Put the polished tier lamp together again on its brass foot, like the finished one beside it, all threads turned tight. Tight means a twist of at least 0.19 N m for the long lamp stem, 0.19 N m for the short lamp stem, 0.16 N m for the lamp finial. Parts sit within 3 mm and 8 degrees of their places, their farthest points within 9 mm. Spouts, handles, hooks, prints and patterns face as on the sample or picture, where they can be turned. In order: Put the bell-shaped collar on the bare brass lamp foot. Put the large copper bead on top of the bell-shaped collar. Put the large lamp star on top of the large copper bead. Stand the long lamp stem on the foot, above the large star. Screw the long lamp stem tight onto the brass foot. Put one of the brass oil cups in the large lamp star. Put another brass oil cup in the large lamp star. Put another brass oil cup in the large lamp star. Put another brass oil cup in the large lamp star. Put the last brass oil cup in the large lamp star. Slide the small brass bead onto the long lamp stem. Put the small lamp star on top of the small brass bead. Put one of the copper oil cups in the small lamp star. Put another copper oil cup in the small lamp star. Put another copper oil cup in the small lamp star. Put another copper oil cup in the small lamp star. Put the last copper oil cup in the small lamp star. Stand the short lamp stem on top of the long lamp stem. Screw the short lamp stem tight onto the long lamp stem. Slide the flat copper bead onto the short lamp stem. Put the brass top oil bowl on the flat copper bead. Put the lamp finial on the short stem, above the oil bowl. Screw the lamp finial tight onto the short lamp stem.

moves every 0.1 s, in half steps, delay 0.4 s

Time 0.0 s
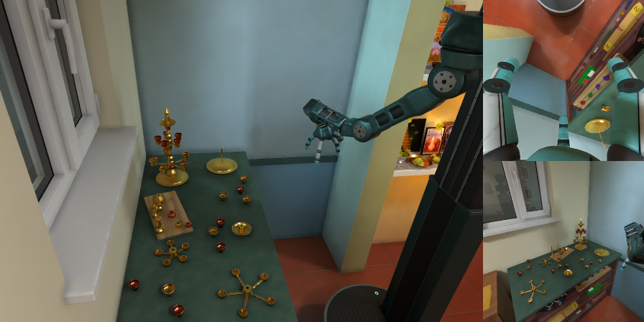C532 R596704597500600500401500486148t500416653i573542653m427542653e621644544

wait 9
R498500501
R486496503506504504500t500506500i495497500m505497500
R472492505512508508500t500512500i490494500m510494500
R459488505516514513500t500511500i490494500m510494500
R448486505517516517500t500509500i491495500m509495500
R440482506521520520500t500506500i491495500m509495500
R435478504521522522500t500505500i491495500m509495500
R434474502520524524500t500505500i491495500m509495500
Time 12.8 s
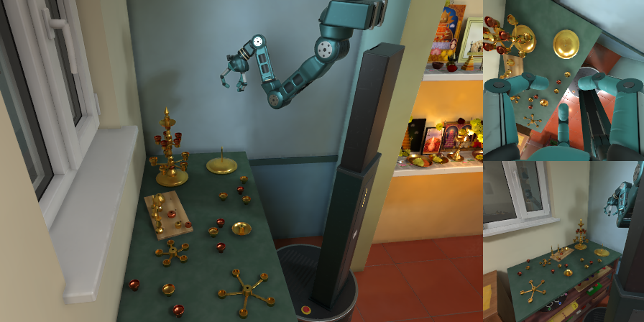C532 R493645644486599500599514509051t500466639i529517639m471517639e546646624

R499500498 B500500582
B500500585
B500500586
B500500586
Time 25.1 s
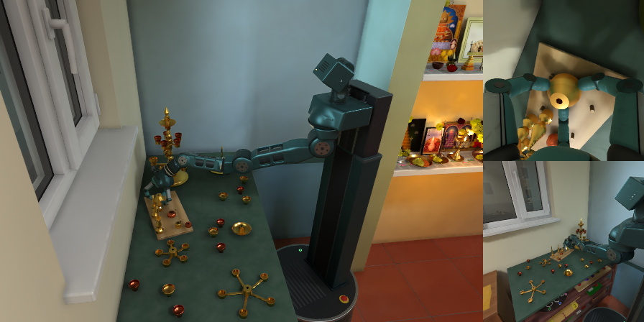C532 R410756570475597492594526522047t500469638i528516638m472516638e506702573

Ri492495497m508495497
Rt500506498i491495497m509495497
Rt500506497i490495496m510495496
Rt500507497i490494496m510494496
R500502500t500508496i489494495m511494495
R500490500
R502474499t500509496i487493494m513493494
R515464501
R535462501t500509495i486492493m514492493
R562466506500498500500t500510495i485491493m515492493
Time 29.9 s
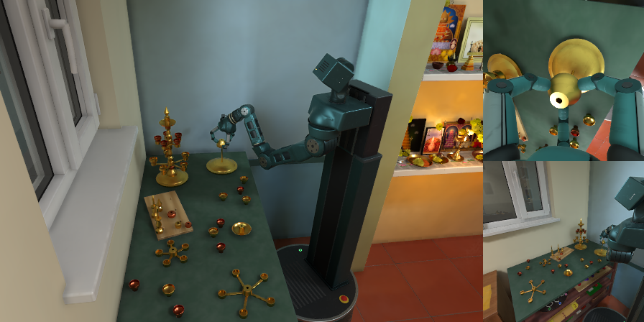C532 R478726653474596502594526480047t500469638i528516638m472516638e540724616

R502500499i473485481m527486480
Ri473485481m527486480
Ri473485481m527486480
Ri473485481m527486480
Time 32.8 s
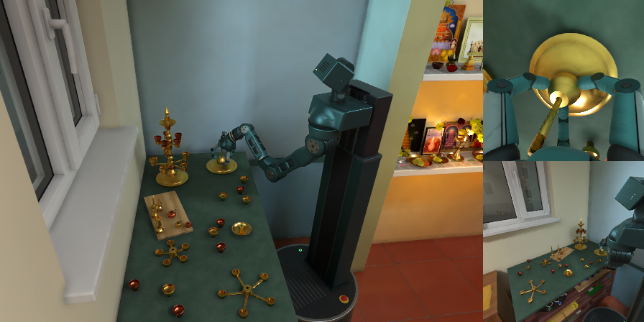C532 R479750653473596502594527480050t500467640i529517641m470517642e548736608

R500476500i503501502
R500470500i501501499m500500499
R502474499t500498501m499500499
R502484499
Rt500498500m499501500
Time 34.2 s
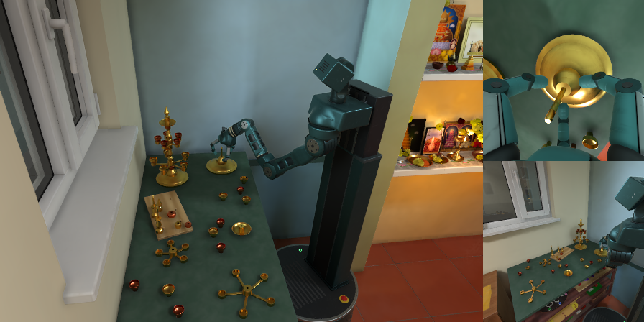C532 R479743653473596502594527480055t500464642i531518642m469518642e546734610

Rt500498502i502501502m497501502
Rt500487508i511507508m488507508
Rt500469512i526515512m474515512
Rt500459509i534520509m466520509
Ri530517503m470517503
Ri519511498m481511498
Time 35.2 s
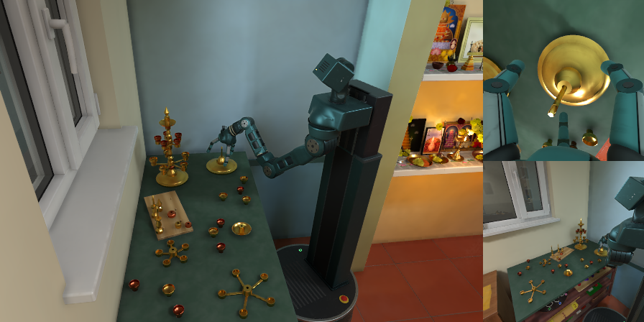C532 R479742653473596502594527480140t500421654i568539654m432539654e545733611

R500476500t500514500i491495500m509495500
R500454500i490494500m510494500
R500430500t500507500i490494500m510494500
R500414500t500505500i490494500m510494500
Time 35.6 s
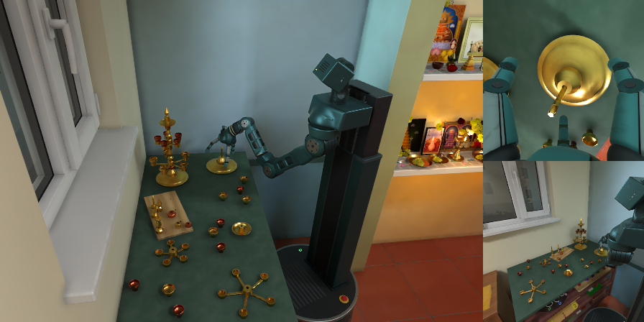C532 R479742653473596502594527480148t500415653i573542652m428542652e545733611

R499416498t500505500i490494500m510494500
R498430488499498498500t500505500i490494500m510494500
R492450469499494496500t500506500i490494500m510494500
R488468447500488496500t500507500i490494500m510494500
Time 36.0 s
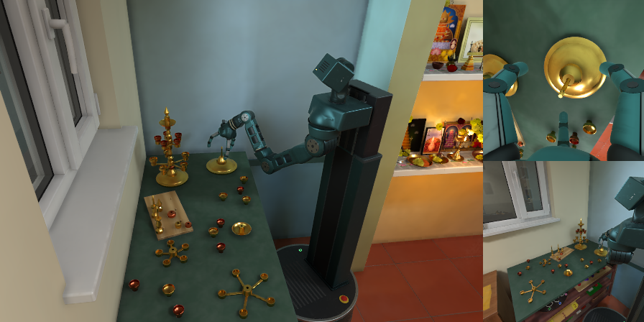C532 R479730653473596502594527480124t500430653i561535653m440535653e543728614

R482482421500482494500t500508500i490494500m510494500
R477490402500478494500t500508500i490494500m510494500
R471498393500476494500t500509500i490494500m510494500
R469504394500476494500t500509500i489494500m510494500
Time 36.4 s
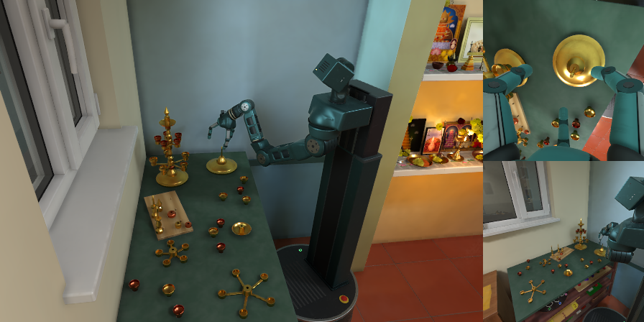C532 R478717649474597501595525482100t500437653i549528653m452528653e537720617

R467506395499474492500t500509500i489494500m510494500
R466508395502474493500t500512500i495497500m505497500
R462512397502474493500t500512500i496498500m504498500
R460514398502474493500t500513500m502499500
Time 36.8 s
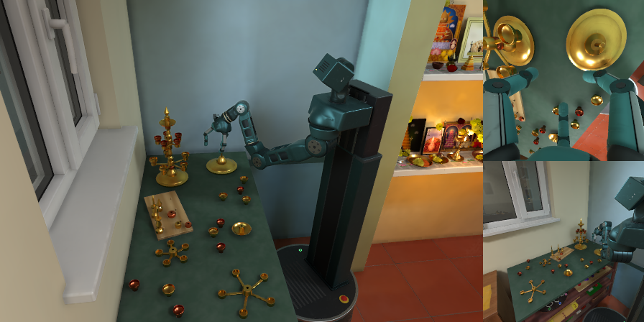C532 R473716628479598498598521498075t500447653i537521653m463521653e530720610

R458514398502474493500t500506498i490494497m510494497
R454516400502474495500t500502500i499499500m501499500
R453518400502476495500t500502500
R451520403502476495500
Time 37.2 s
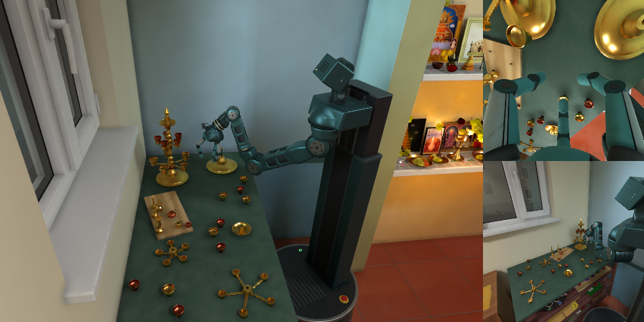C532 R466718606485599496597516516055t500461653i529517653m471517653e523720598

R450522404502478495500
R446522405502478495500
R445524408502478495500
R443528409503480497500
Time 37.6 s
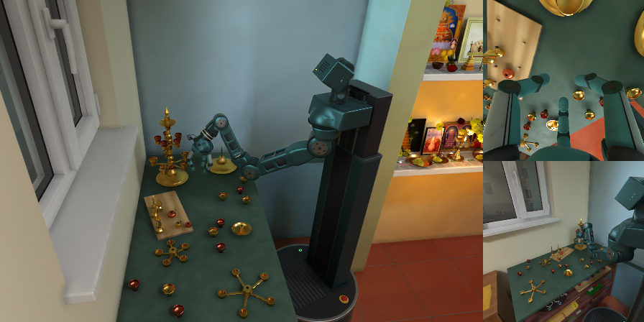C532 R456722585490599495593511534047t500466653i527515652m473515652e517719586

R442530411503482497500
R441532414503482497500
R443536421503484497500
R450540433504488499500
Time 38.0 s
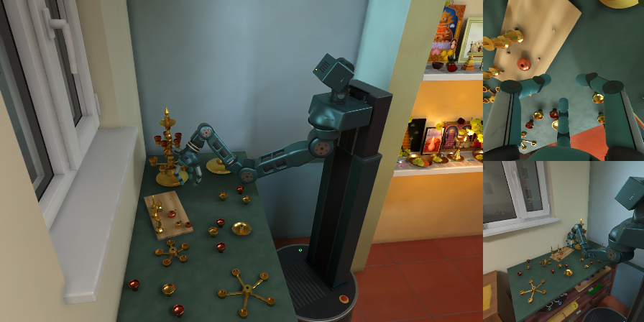C532 R445727565496600496587506549048t500468653i528516653m472516653e513715574

R465542454502492499500
R476542473502496499500
R489536489
R497524499
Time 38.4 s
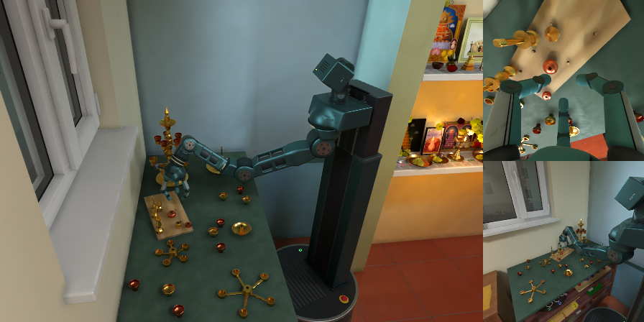C532 R434734548500600499580501560048t500468653i528516653m472516653e508707563

R499512503
hold
hold
hold
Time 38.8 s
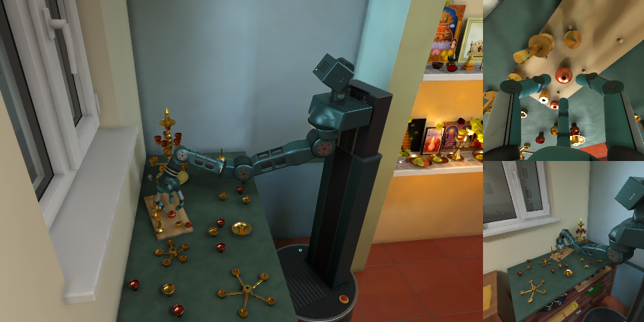C532 R430742542501600500579499562048t500468653i528516653m472516653e506702559

hold
R501512502
R501526502
R501536502
R500536500t500503500i497498500m503499500
R500532500t500509500i495497500m504497500
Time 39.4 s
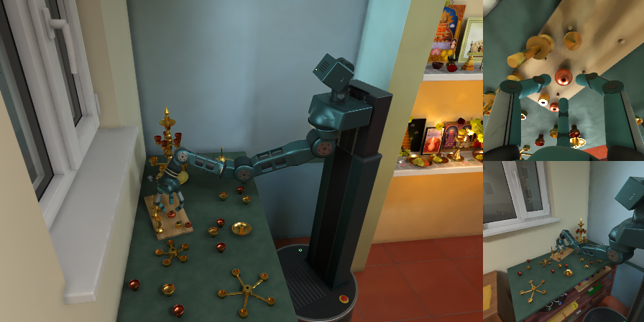C532 R430743543500600500579500562048t500468653i528516653m472516653e507703559

R502526499t500505500
R500514500t500506500i495497500m505497500
Rt500501500i495497500m505497500
hold
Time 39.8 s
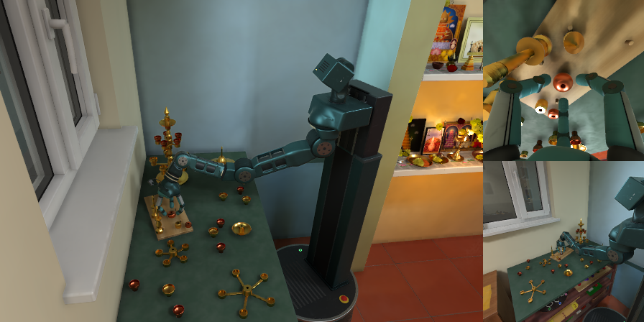C532 R430749543500600500579500562047t500468653i527516653m473516653e508706559

Rt500504498i495497497m505497497
Rt500509496i490494495m509494495
Rt500513494i486491492m514492492
Rt500512495
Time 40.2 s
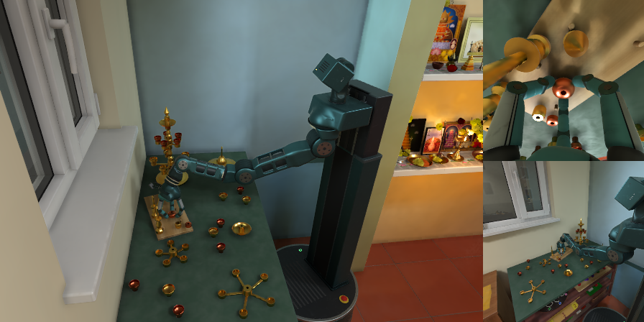C532 R430753543500600500579500562035t500475653i522513653m478513653e508707559

hold
hold
Rm514492494
hold
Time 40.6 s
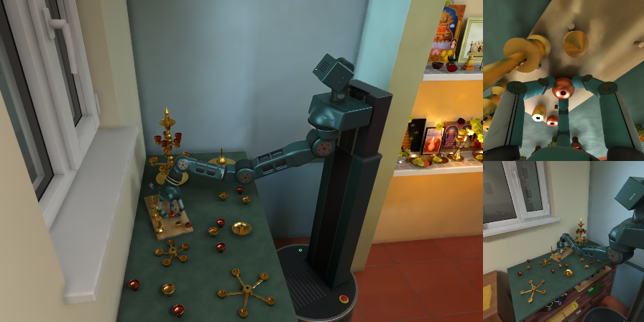C532 R430753543500600500579500562031t500476652i521512652m479512652e508707559

R500496500
hold
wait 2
R500478500i485491493m515491493
R501454502t500512496
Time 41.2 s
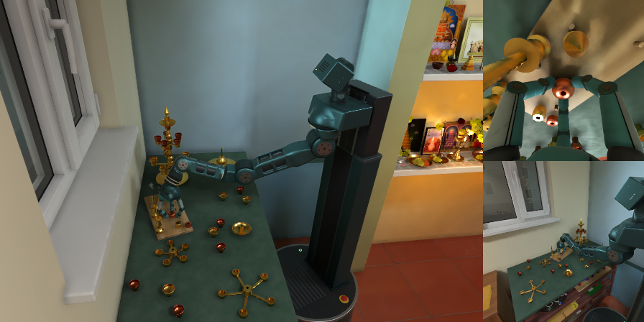C532 R430753543500600500579500562031t500477652i520512652m479512652e508707559

R501428504
R504412509500502500500m515491493
R505398517500504500500
R506394528500506500500
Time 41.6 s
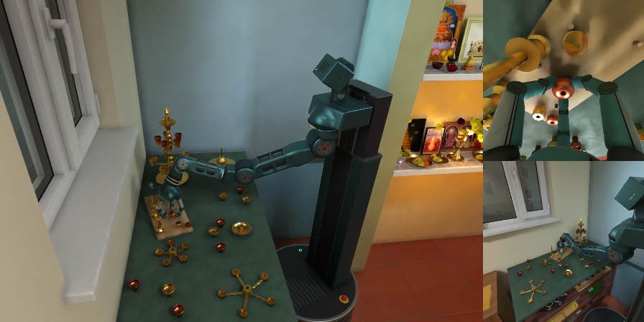C532 R430752543500600500579500562031t500477652i520512652m479512652e508706559

R509396539500508500500
R511400549500510500500
R513406561499512498500
R517416571499514498500
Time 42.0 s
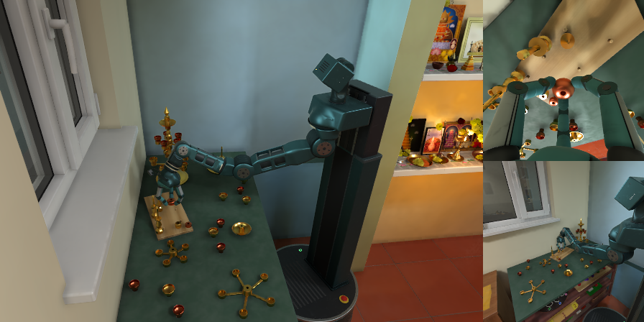C532 R430734545500600500580500561031t500477652i520512652m479512652e506700560

R522428584500516500500
R525438591500518500500
R529448596502518499500
R532460599502520499500
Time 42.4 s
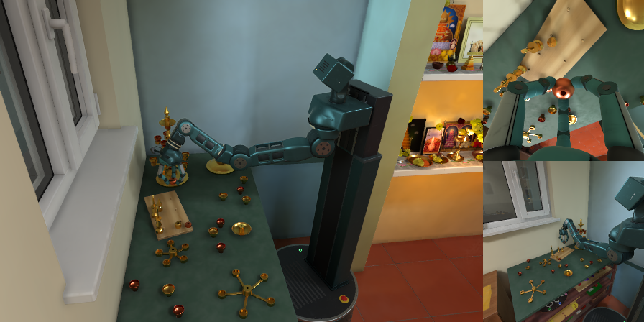C532 R432713555500600500584500555031t500477652i520512652m479512652e503691565

R536470602500522500500
R538478603499522498500
R543488604499522498500
R544494603502522499500
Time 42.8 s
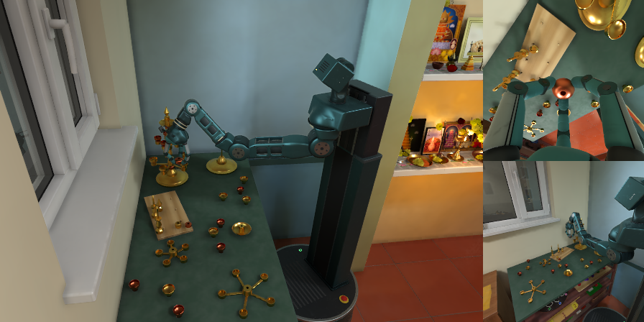C532 R437700573500600500590500544031t500477652i520512652m479512652e502686576

R546502600502524499500
R549506599500524500500
R551514598500522500500
R553518597499522498500
